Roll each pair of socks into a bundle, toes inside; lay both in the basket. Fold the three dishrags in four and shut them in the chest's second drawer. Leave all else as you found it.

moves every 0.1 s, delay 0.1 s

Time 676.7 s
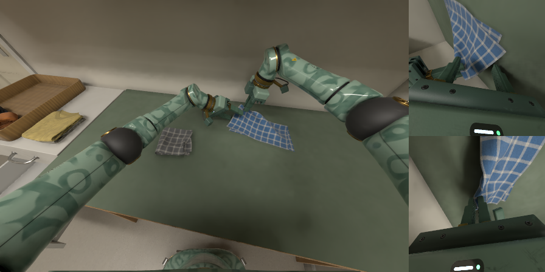C550 R548595372482598509496509400008e588544301 L537598365585552509450574545068e450565300 E500550

R498499500499498503500 L500499501504499499500
R496498501499497506500 L500498503507499500504
R495498501499497507500 L500498504508499500500
R495498500499497507500 L500499503508499499500
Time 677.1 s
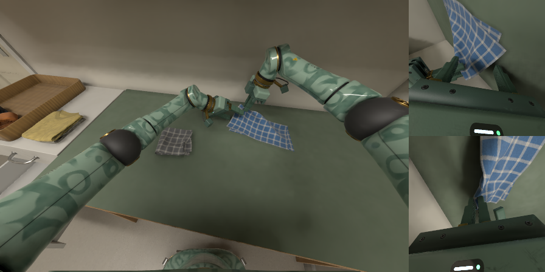C550 R547595372477597508498508400008e588545301 L537598366585551512450572548076e449566300 E500550

R494498499500497506500 L501499501
R493498499500497505500 L502499500
R494499499501497505500 L502499499
R494499499501497505500 L502500499
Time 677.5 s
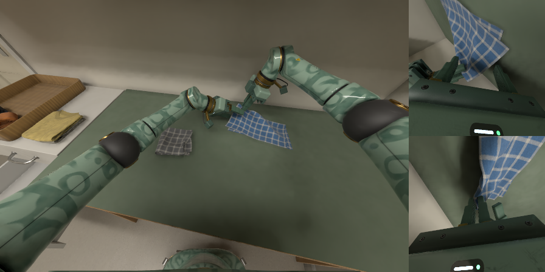C550 R545595372469595506502507400008e587546301 L538598367585549516450569553076e448568299 E500550

R494499499501497505500 L502500499
R493499499500497504500 L503499498
R495500499500498503500 L503499496
R496500499500498502500 L503499494499500501497
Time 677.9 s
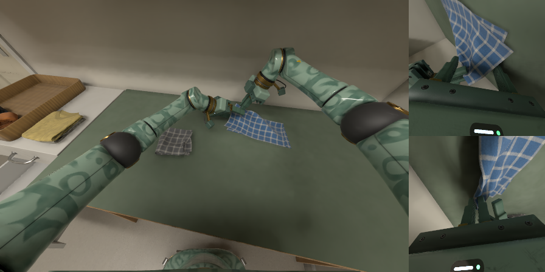C550 R542595372462592505506508400008e587547301 L539598367585549516450569553076e448568299 E500550

R497500499500498502500 L503499494498500501500
R497500499 L503499494
R497500499501499501500 L502500494499501500500
R497500499501499502500 L502500494498500500500
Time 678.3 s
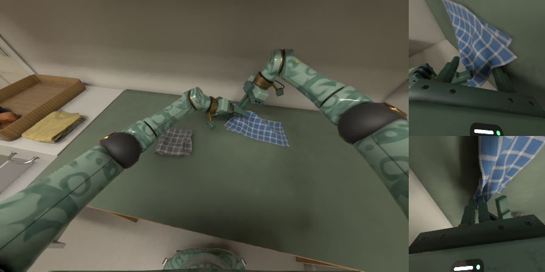C550 R541595372459591504508508401008e586548301 L540598365585550515450569551073e448568299 E500550

L502499495
hold
R500499499500499500500
hold
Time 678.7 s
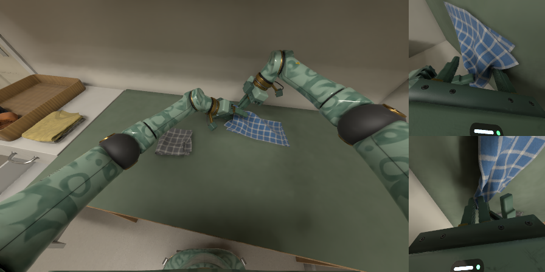C550 R540595372458591504509509401008e586548301 L541598363585551514450570550073e447569299 E500550

hold
L499499499
R500498498501501499500 L496498499
R500497497502502498500 L492496498
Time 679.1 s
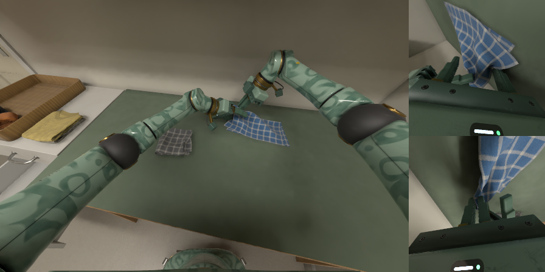C550 R540595371458591504510509401008e586548301 L540598363585551514450570550073e447569299 E500550

R501496496502502498500 L490495497
R501495496502501498500 L490495497
R501496496502501498500 L490495498
R501496496502502498500 L490495498501501500497
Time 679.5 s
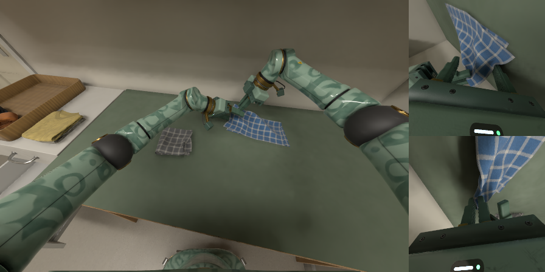C550 R540594370461592508508512401008e590548300 L536596362585551514450570550073e443569299 E500550

R500496496502502498500 L489495499504503500497
R501495496502501498500 L489497500507506499500
R501495496502501498500 L489497501509507499500
R501496496501502498500 L489498501510507499500
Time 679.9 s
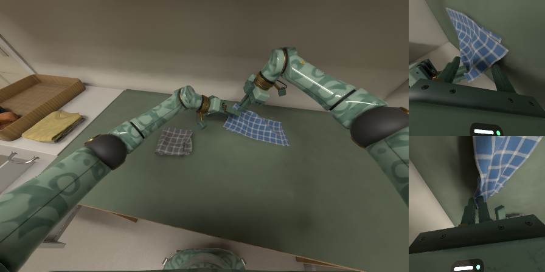C550 R541592369464593512506514401008e592548298 L532595362586549513453567558070e438569299 E500550

R501496496501502498500 L489497501510507499500
R501496496502501497500 L488498501510508499497
R501495497502501497500 L489497501510508499500
R500495497502502498500 L489497501510507499500
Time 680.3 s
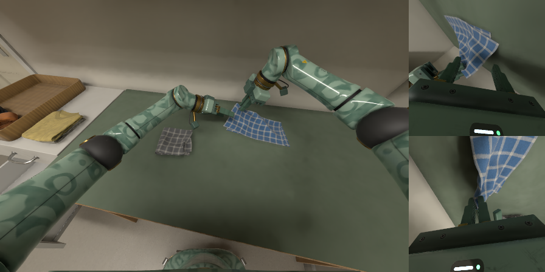C550 R541591367468593515504517401008e595548297 L527594363588546510461558571067e436570298 E500550

R500495496502502498500 L488498502509507499500
R501496496502502498500 L488498501509507499500
R502496496502501498500 L489497501510507499500
R501496496502501498500 L490498501509506499500
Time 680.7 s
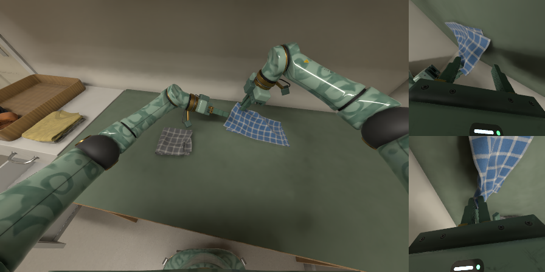C550 R542589366471594518502519402008e596547297 L522593364590544507470548582067e434570298 E500550

L494498501506504499500
R500498499 L498499500
L500499499
hold
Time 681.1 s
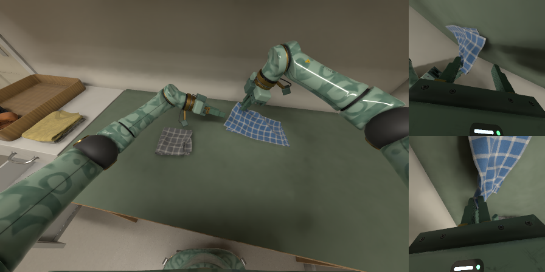C550 R542588366472594520501521402008e598547296 L520593364590542506474542587067e433569298 E500550

L499499499
R497500500 L497500500 B500500498
R493500501500499500500 L494500500500499500500 B500500495
R489499502500498500500 L490499500500498500500 B500501491
R486499503501497500500 L486499501500497500500 B500501487
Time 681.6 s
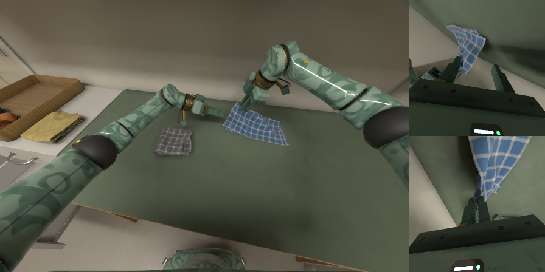C550 R540588366472594519502521402008e597547297 L519593364590542507474542587067e431570298 E500550

R482499503501497500500 L482499501500497500500 B500501484
R480499504500497500500 L480500501500496500500 B500501482
R478499504500496500500 L478499500500496500500 B500501480
R475499504500495500500 L476499500500496500500 B500502478
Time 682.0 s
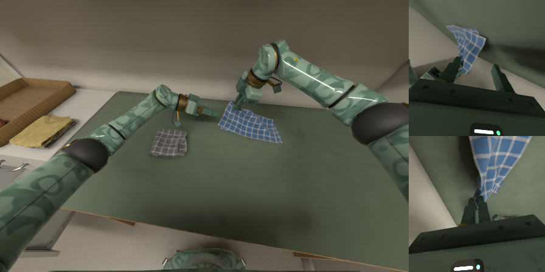C550 R533588368471594518506521402008e591546300 L512593365590542511470542585067e425571296 E500550

R475499503501495500500 L476499500500496500500 B500502478
R475499503501496500500 L476500500500495500500 B500501478
R475499502500496500500 L476499499500496500500 B500501478
R477499502500496500500 L478499499500496500500 B500501479
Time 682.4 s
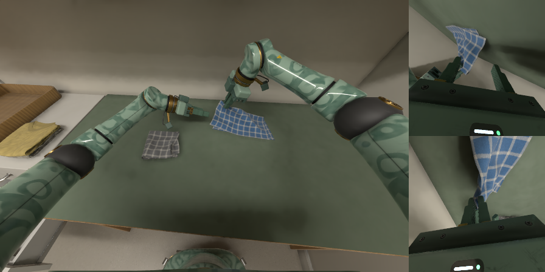C550 R523588369470594517513521403008e582545303 L502593365589542517464542583067e416573293 E500550

R479499501500496500500 L480499499500496500500 B500501481
R482499501500497500500 L483499499500497500500 B500501484
R487499500500498501500 L487499498500498500500 B500501488
R490499500501498500500 L490500498 B500501491
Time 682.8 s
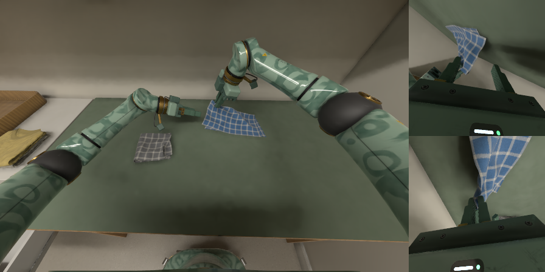C550 R514588370470594514518521404008e574544305 L493593365588542522460542581067e410573289 E500550

L494500499500499500500 B501501495
R498499500500500500500
hold
hold
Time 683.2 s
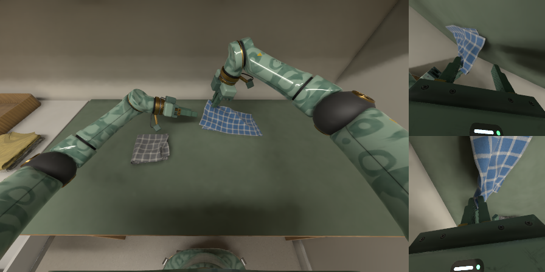C550 R512588371469594515520521404008e572544305 L491593365588542523458542580067e407574288 E500550

hold
L501499499501501500500
L503499500502503499500
L505498500503504499500
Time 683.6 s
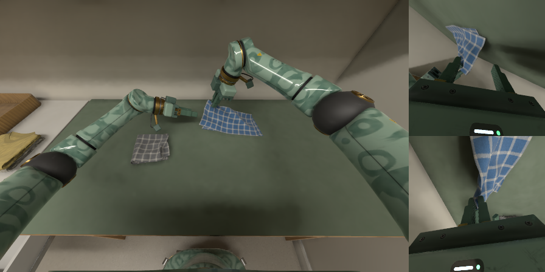C550 R512588371469594514519521404008e571544305 L491593365588542523459542581067e408574288 E500550

L506498500504505499500
L506498500504505499500
L507498500504505498500
L506498499504505498500
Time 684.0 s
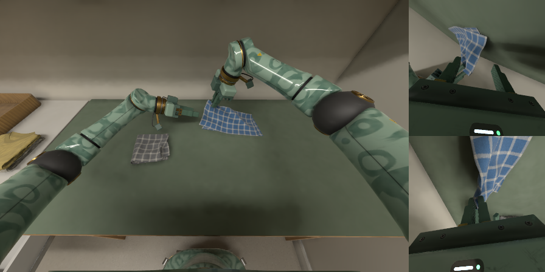C550 R512588371469594514519521404008e571544305 L493593365590540519465539585067e410574290 E500550

L506498499504505499500
L506498500504505499500
L506498500504504499500
L506498500504504499500
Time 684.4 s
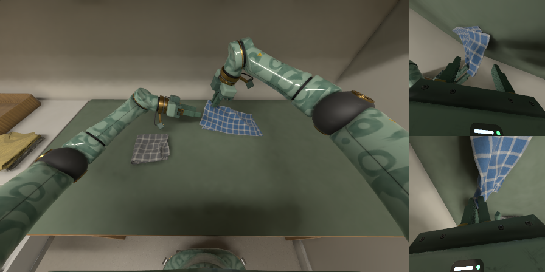C550 R512588371469594514519521404008e571544305 L496592365592537514472534590067e414573291 E500550

L506498500504505499500
L506498499504505499500
L506499499502503499500
L506501499501502499500
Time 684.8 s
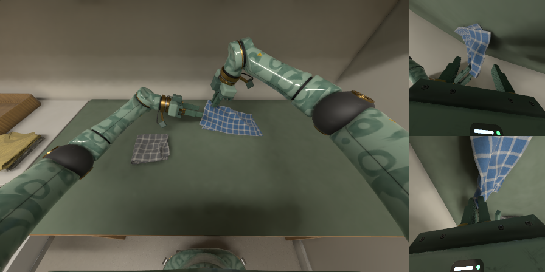C550 R512588371469594514519521404008e571544305 L498592365593535510479529593067e417573293 E500550

L506501499
L506501499501501500500
L505501499
L505502499500501500500
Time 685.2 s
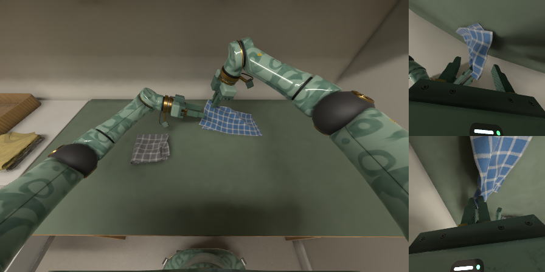C550 R512588371469594514519521404008e571544305 L501592365594534508482528594067e419573294 E500550

L505502500500502500500
L506501500
L506501499501501500500
L506501499501501500500
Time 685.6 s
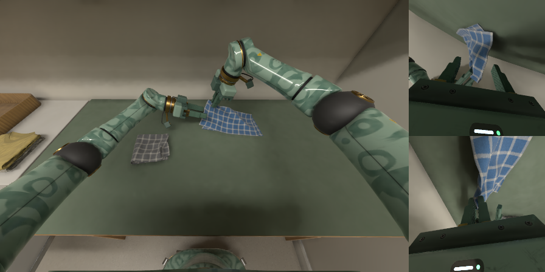C550 R512588371469594514519521404008e571544305 L503593365594534506484528595067e422572295 E500550

L505501499
L505501499500501500500
L506502499500502499500
L506501499
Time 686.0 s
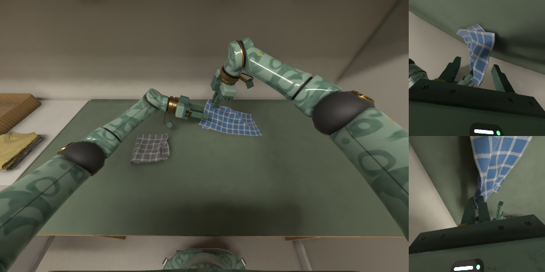C550 R512588371469594514519521404008e571544305 L505594365594534505485528595067e424572295 E500550

L506501499501501500500
L505501499501501500500
L505501500
L506501500500501500500
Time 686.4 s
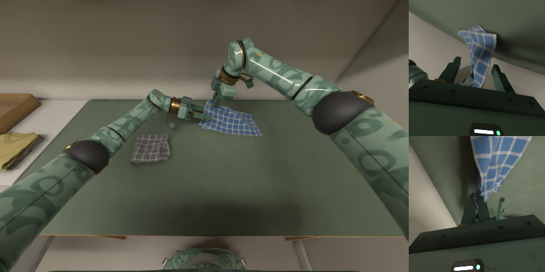C550 R512588371469594514519521404008e571544305 L508595365594533503487527595067e427572296 E500550

L506501499
L506501499501501500500
L506501499501502500500
L504500499
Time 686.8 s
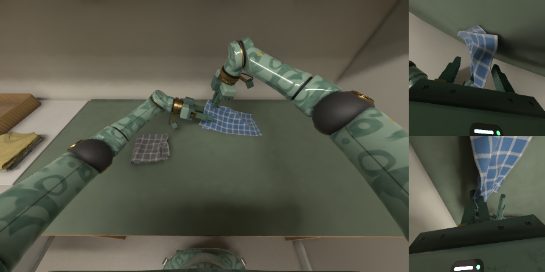C550 R512588371469594514519521404008e571544305 L510596365594533502488526596067e429572297 E500550

L502500499
hold
hold
hold
L500499499500500500493
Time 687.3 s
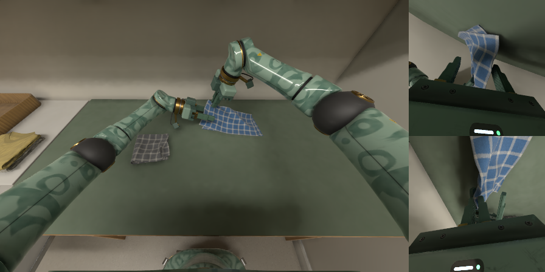C550 R512588371469594514519521404008e571544305 L511596365594533501490526596067e431571297 E500550

L499499498500500500487
hold
L499499498500500499494
L499499498
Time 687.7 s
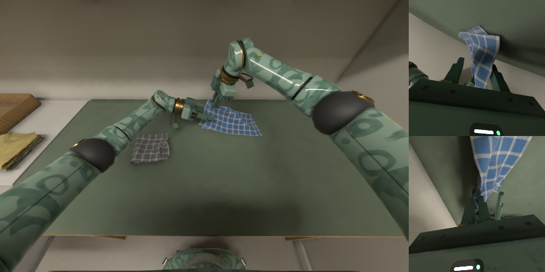C550 R512588371469594514519521404008e571544305 L511596364594533501490526596054e430571297 E500550

L499499497500500500494
hold
L499499498500500500494
L499499497
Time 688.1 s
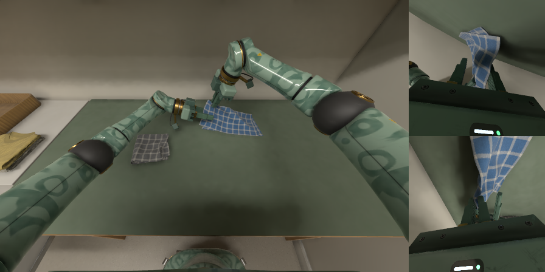C550 R512588371469594514519521404008e571544305 L511596364595532501490526596042e429572296 E500550

L499499497500500500493
L499499499
L499499501500500500493
hold
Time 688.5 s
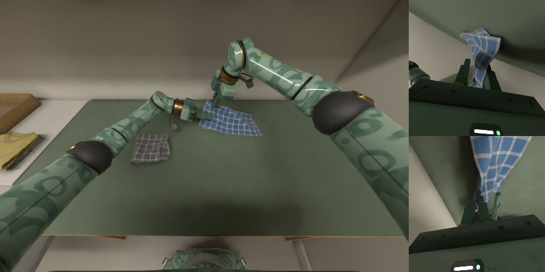C550 R512588371469594514519521404008e571544305 L510596363595532501490526596029e428572296 E500550

L500500501500500500492
L499500502
L499500502501500500494
L499500501
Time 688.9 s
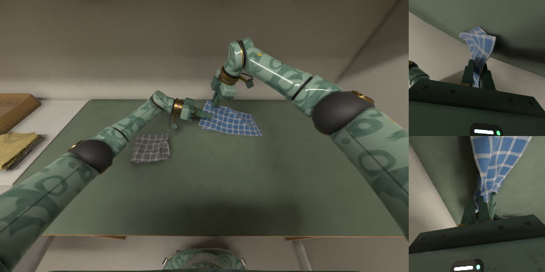C550 R512588371469594514519521404008e571544305 L510596364595532501490527596014e429572296 E500550

L499500501500500500495
L499500501
L499500502
hold
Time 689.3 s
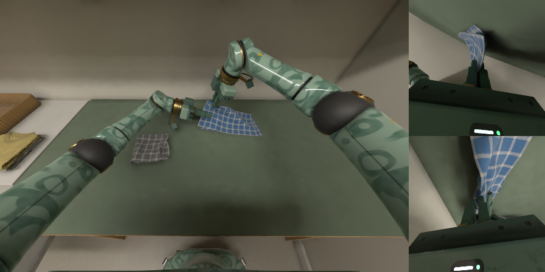C550 R512588371469594514519521404008e571544305 L510596365595532501490526596003e430571297 E500550

hold
hold
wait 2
R500499499500500500514
hold
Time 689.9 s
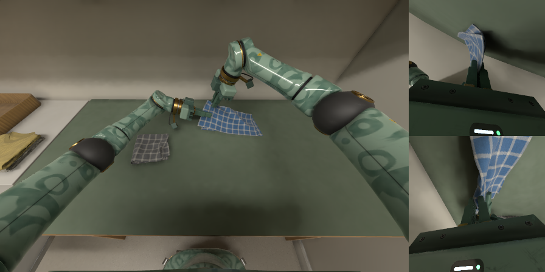C550 R512588371469594514519521404008e571544305 L509596365595532501490526596003e430571297 E500550

hold
hold
R501499500500500500505
R502497500
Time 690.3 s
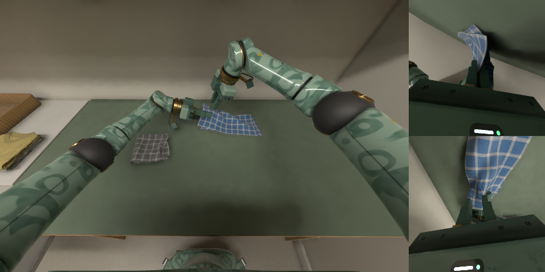C550 R512588371469594514519521404027e571544305 L509596365595532501490526596003e430571297 E500550

R504495499500500500504
R504494499
R504495500500500500505
R504495500
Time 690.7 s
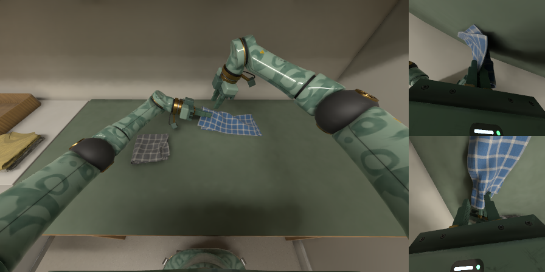C550 R513586371469594514519521404036e572543305 L509596365595532501490526596003e430571297 E500550

R507494499
R512492497
R516490496
R518489496
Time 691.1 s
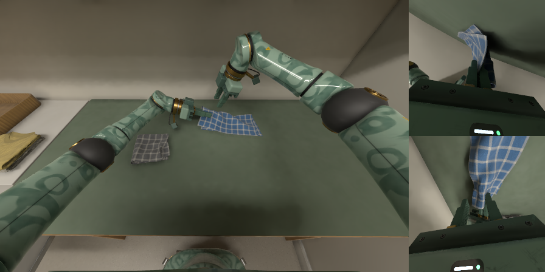C550 R517584370469594514519521404036e575542305 L509596365595532501490526596003e430571297 E500550

R523491493500500498497
R532495488500501495500
R540499483499503493495
R542500481499503492500
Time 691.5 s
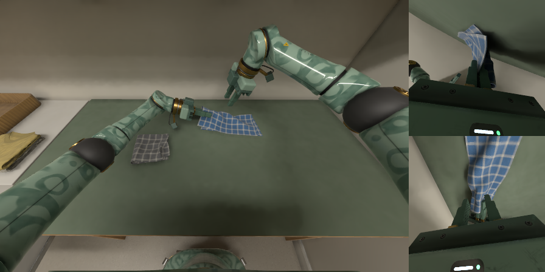C550 R528581367473595515519520404030e584540303 L509596365595532501490526596003e430571297 E500550

R543500481499503492497
R542499481499502492500
R542500481499502492496
R542500481499502492500
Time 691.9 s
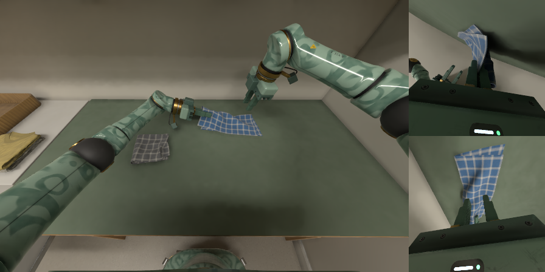C550 R546581359485598515517517403023e598538297 L509596365595532501490526596003e430571297 E500550

R542500481499503492497
R542499482499503492500
R533499485499502493500
R516499492
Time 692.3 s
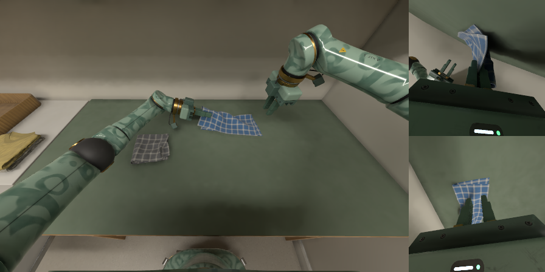C550 R563581351496599514515515402020e610536289 L509596365595532501490526596003e430571297 E500550

hold
hold
hold
hold
L500499499e494491504
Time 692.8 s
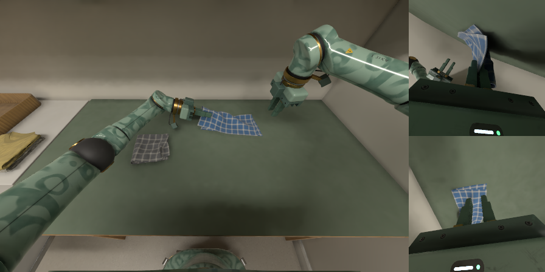C550 R565581350498599514515514402020e612535287 L509596365595532501490526596003e430571297 E500550

Le491485506
Le492483507
L500499500e494483506
Le495483507
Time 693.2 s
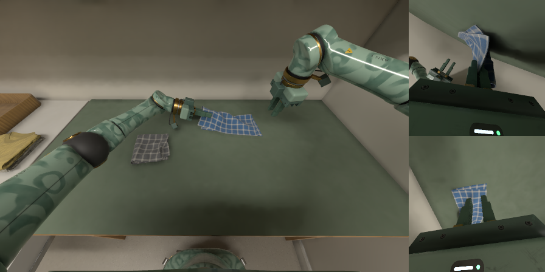C550 R565581350498599514515514402020e612535288 L509596365595532501490526596003e427566299 E500550

Le497483506
L500499499e498483506
Le500482506
Le502482506
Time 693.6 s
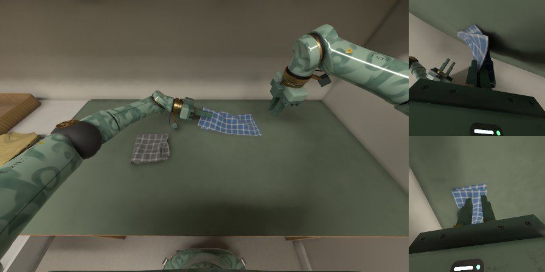C550 R565581350498599514515514402020e612535287 L509596365595533501490526596003e426559301 E500550

Le504482505
Le505483505
L500498499499499500500e502484504
L500496496494496500500e493485502
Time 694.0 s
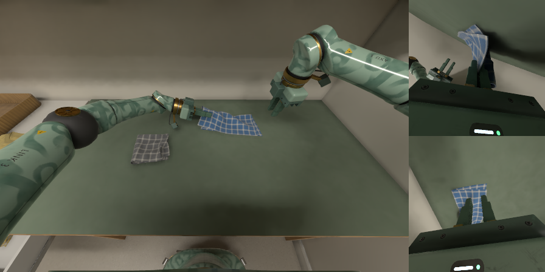C550 R565581350498599514515514402020e612535288 L509597365595533501490526596003e427552304 E500550

L499495493489493501500
L498494492486491502500
L498494492487491502500
L498495493487491501500
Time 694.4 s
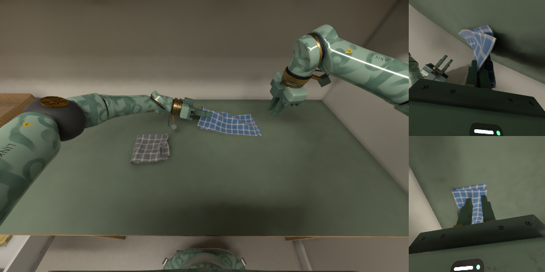C550 R565581350498599514515514402020e612535288 L509595363594535505481538590003e422546304 E500550

L498495492487492501500
L498495492487492502500
L498494492487491502500
L499495492486491502500
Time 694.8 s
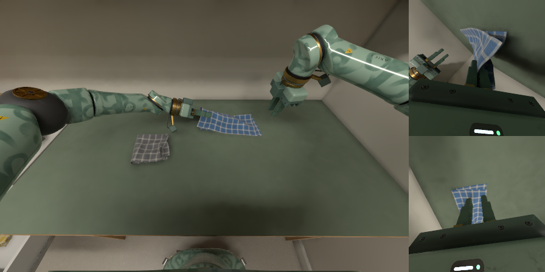C550 R565581350498599514515514402020e612535287 L508593360592538510469553579003e417540303 E500550

L499495492487491502500
L500496491488491501500
L500497489489490500500
L501497489490490500500
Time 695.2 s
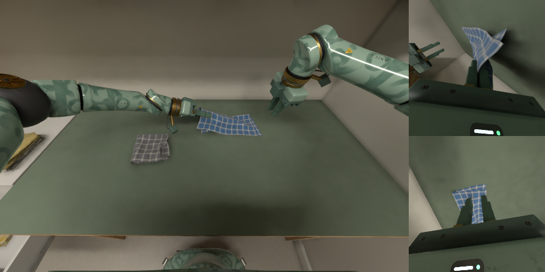C550 R565581350498599514515514402020e612535287 L507592357589543515458566562003e414534302 E500550

L501497490490490501500
L502498489489490501500
L501498489489490501500
L501498489490490500500
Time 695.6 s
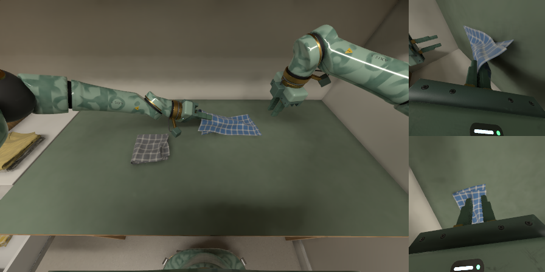C550 R565581350498599514515514402020e612535287 L508591353586546522449574545003e411529301 E500550

L501497489490489500500
L501498489489489501500
L501497489489490501500
L502498489489490501500
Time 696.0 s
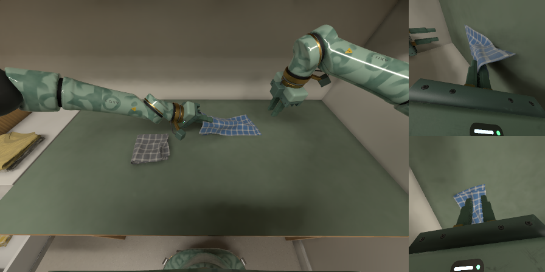C550 R565581350498599514515514402020e612535288 L508590348582551528443579524003e410525300 E500550

L501498489490490500500
L501498488490489500500
L501498488490489501500e498499499
L502500485491488501500e496505499
